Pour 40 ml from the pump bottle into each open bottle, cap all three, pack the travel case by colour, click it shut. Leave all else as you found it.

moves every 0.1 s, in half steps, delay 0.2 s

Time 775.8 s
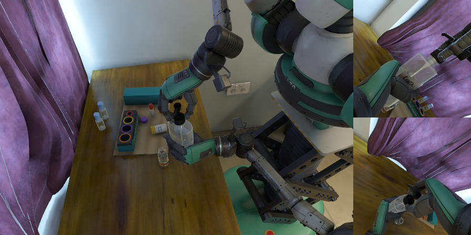C546 R499612362500600502400500494023t516526624i525564626m506562625r490543556l478541551e530533443 L489638368420498560560500580013t516479623i519444627m504458624r488454621l473443609e586640289

hold
hold
hold
hold
hold
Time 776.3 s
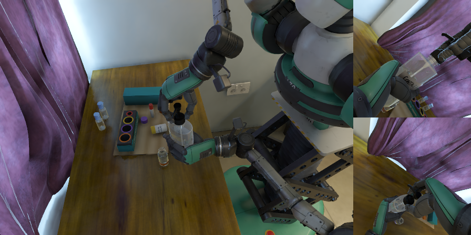C546 R499612362500600502400500494023t515526624i525564626m506562625r490543556l478541551e530533443 L489638368420498560560500580013t516479623i519444627m504458624r488454621l473443609e586640289

hold
hold
Lt503470492m501502498r500500501l500501500
hold
hold
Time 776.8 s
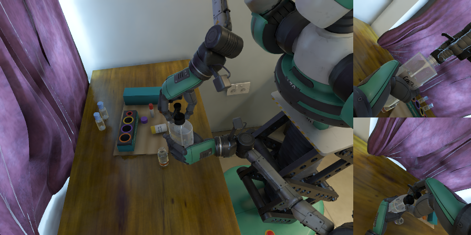C546 R499612362500600502400500494023t515526624i525564626m506562625r490543556l478541551e530533443 L489638368420498560560500580013t516479623i519444627m504458623r488454621l473443609e586640289

Lt502470492r500502499l500502499
hold
hold
hold
Lm500501500r501502499l502501500
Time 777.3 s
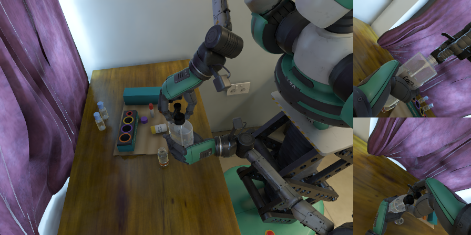C546 R499612362500600502400500494023t515526624i525564626m506562625r490543556l478541551e530533443 L489638368420498560560501580013t516478623i519444627m504458623r488454622l472444609e586640289

hold
hold
hold
hold
hold
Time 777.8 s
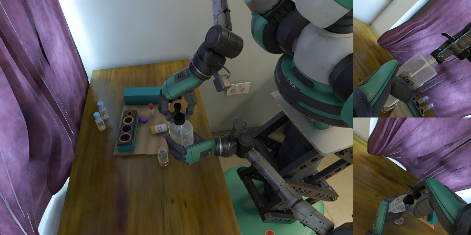C546 R499612362500600502400500494023t515526624i525564626m506562625r490543556l478541551e530533443 L489638368420498560560501580013t516478623i519444627m504457624r488454622l473443609e586640289

hold
hold
hold
hold
hold
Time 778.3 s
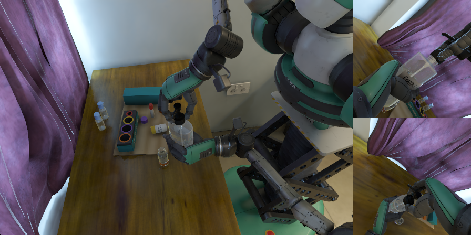C546 R499612362500600502400500494023t515526624i525564626m506562625r490543556l478541551e530533443 L489638368420498560560501580013t516478623i519444627m504457624r488454622l473443609e586640289

hold
Rt495528490i496481493m500490496
hold
hold
hold
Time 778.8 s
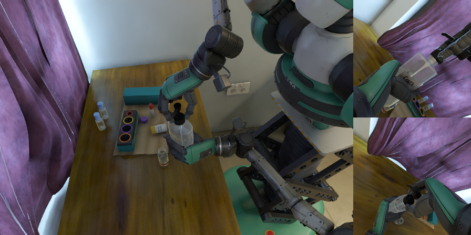C546 R499612362500600502400500494023t515526624i525564626m506562625r490543556l478541551e530533443 L489638368420498560560501580013t516478623i519444627m504457624r488454622l473443609e586640289

hold
hold
hold
Lm501502499r500501499l502501499
hold
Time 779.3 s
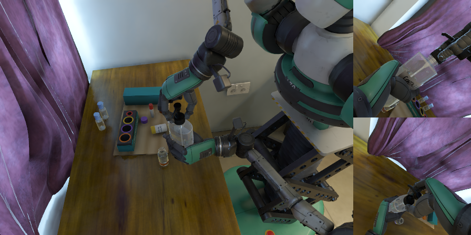C546 R499612362500600502400500494023t515526624i524564626m506563625r490543556l478541551e530533443 L489638368420498560560501580013t516478623i519444627m504457624r488454622l473443609e586640289

hold
Lm500501499l501499500
hold
Ll499499500
Rt497515496i498490497m500495498
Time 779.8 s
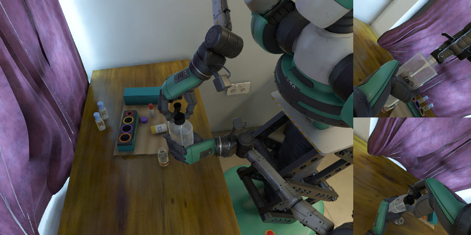C546 R499612362500600502400500494023t515526624i524564626m506563625r490543556l478541551e530533443 L489638368420498560560501580013t516478623i519443627m505457623r488454621l474443609e586640289

Rt501500500i500499500m500499500
Rt500499500i500501500m500501500
Rt499499500i500502500m500502500
Rt499499500i500502500m500503500
Rt499498500i500502500m500503500 Li500525489m500500501
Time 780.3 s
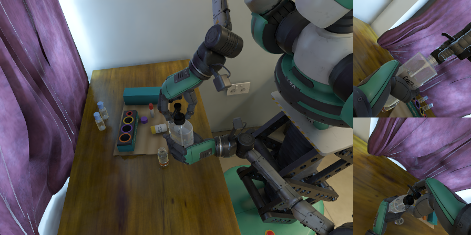C546 R499612362500600501400500493028t515523625i524566626m506564625r490543556l478541551e530533443 L489638368420498560560500580013t516478623i519443627m504457623r488454621l473442609e586640289

Rt500494499i500508499m500509499r500499504l500500502
Rt500492499i500510499m500510500l500499503
Rt500495499i500508499r500498507l501498506 Li499522491m500503498l500501500
Rt500499500i500503500
Rr500501503l500500503
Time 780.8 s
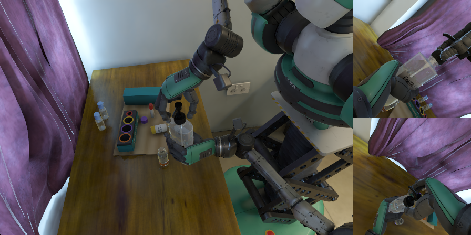C546 R499612362500600501400500493045t515516624i524576625m506575625r490542560l478540554e530533443 L489638368420498560560501580012t515478623i521446626m504456624r488453621l472441609e586640289

Rr500500502l500500502
Rr500500502l500500502
Rt500501500
R502498501500510500500r500499501 Lt504470492l501501500
R500498500502530501500r500499501
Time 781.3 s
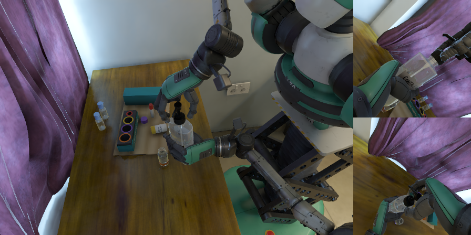C546 R499612362500600501400500493045t515517624i524576625m506576625r490541565l478539559e530533443 L489638368420498560560501580013t515478623i520444627m504457624r488454621l472442609e586640289

R499498498502548501500e499504452
R501500496504558501500e480524447
R501502498504564499500e474532443
R498500499504568499500
R498500499504566501500
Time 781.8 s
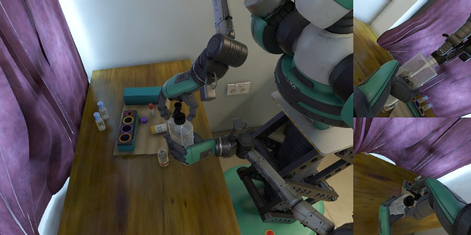C546 R499612361501600504405500531044t515517624i524576625m506576625r490540566l478539559e528535435 L489638368420497560560501580013t515478623i520444627m504457624r488454621l473442609e586640289

R501500498504562501500
R501500498504544501500
R500500500502520501500
hold
Lt505470492l501502499
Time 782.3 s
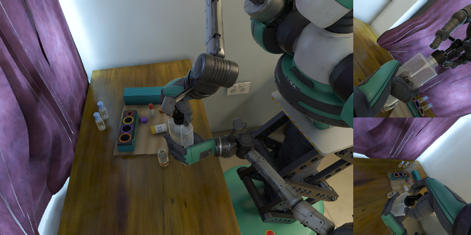C546 R498612361504600506433498574044t515517624i524576625m506576625r490540566l478539559e527540420 L489638368420498560560501580013t515478623i520444627m504457624r488454621l473442609e586640289

hold
hold
hold
Ll501500500
hold
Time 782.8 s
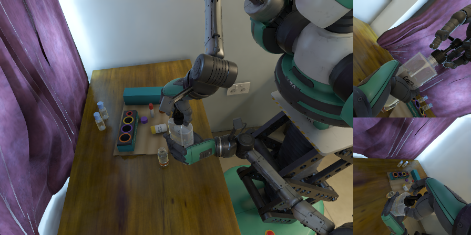C546 R498612361504600506433498574044t515517624i524576625m506576625r490540566l478539559e527541420 L489638368420498560560501580013t516478623i520444627m504457624r488454621l473443609e586640289

hold
hold
hold
hold
hold
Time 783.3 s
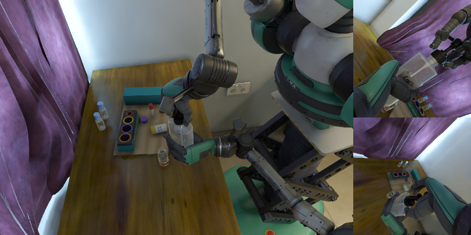C546 R498612361503600506433498574044t515517624i524576625m506576625r490540566l478539559e527541420 L489638368420498560560501580013t516478623i520444627m504457624r488454621l473442609e586640289

hold
hold
hold
hold
hold
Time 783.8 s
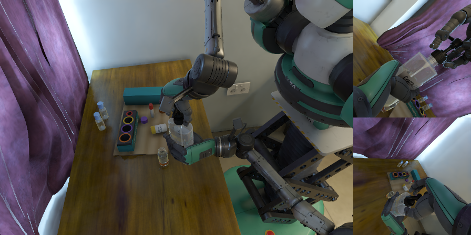C546 R498612361503600506433498574044t515517624i524576625m506576625r490540566l478539559e527541420 L489638368420498560560501580013t516478623i520444627m504457624r488454621l473442609e586640289

hold
hold
hold
hold
hold
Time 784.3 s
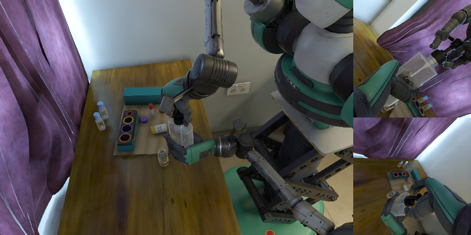C546 R498612361503600506433498574044t515517624i524576625m506576625r490540566l478539559e527541420 L489638368420498560560501580013t516478623i520444627m504457624r488454621l473442609e586640289

hold
hold
hold
hold
hold
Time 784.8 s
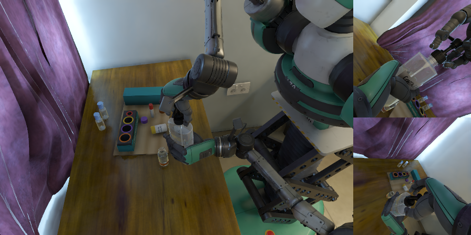C546 R498612361503600506433498574044t515517624i524576625m506576625r490540566l478539559e527541420 L489638368420498560560501580013t516478623i520444627m504457624r488454621l473442609e586640289

hold
hold
hold
hold
hold
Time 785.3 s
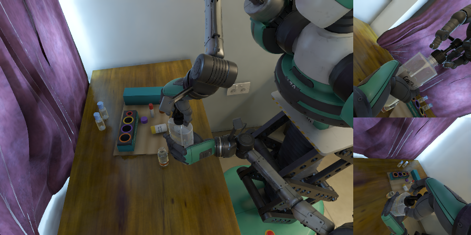C546 R498612361503600506433498574044t515517624i524576625m506576625r490540566l478539559e527541420 L489638368420498560560501580013t516478623i520444627m504457624r488454621l473442609e586640289

hold
hold
hold
hold
hold
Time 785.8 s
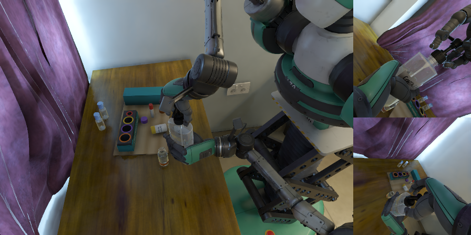C546 R498612361503600506433498574044t515517624i524576625m506576625r490540566l478539559e527541420 L489638368420498560560501580013t516478623i520444627m504457624r488454621l473442609e586640289

hold
hold
hold
hold
hold
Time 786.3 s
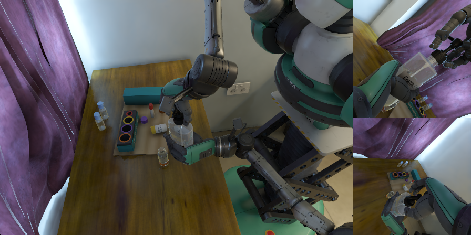C546 R498612361503600506433498574044t515517624i524576625m506576625r490540566l478539559e527541420 L489638368420498560560501580013t516478623i520444627m504457624r488454621l473442609e586640289

hold
hold
hold
hold
hold
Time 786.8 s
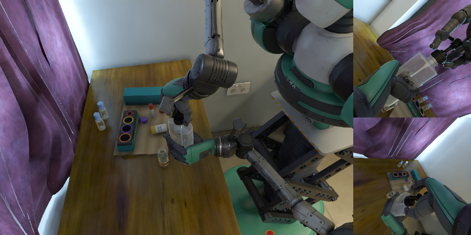C546 R498612361503600506433498574044t515517624i524576625m506576625r490540566l478539559e527541420 L489638368420498560560501580013t516478623i520444627m504457624r488454621l473442609e586640289

hold
hold
hold
hold
hold
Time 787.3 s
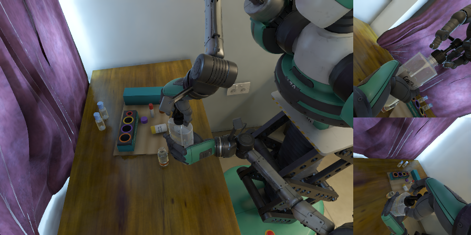C546 R498612361503600506433498574044t515517624i524576625m506576625r490540566l478539559e527541420 L489638368420498560560501580013t516478623i520444627m504457624r488454621l473442609e586640289

hold
hold
hold
hold
hold
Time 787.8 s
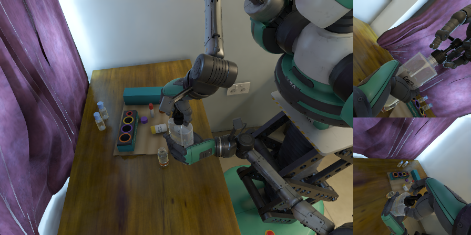C546 R498612361503600506433498574044t515517624i524576625m506576625r490540566l478539559e527541420 L489638368420498560560501580013t516478623i520444627m504457624r488454621l473442609e586640289

hold
hold
hold
hold
hold
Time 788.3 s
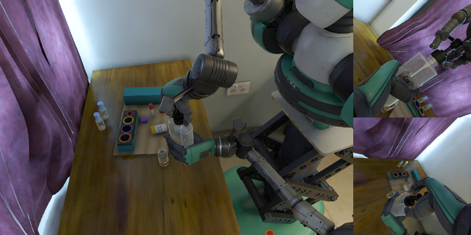C546 R498612361503600506433498574044t515517624i524576625m506576625r490540566l478539559e527541420 L489638368420498560560501580013t516478623i520444627m504457624r488454621l473442609e586640289

hold
hold
hold
R501502502497500497500t500504500i500495500m500496500
R501506502495500496500t500505500m500495500
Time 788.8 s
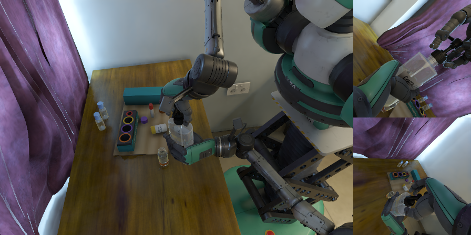C546 R498612361503600506433498574044t515517624i524576625m506576625r490540566l478539559e527541420 L489638368420498560560501580013t516478623i520444627m504457624r488454621l473442609e586640289

R501504502i500495500
R502500501498500499500t500504500i500495500m500495500
Rt500503500i500495500m500495500
R500500500t500503500i500495500m500495500
Rt500504500i500495500m500495500
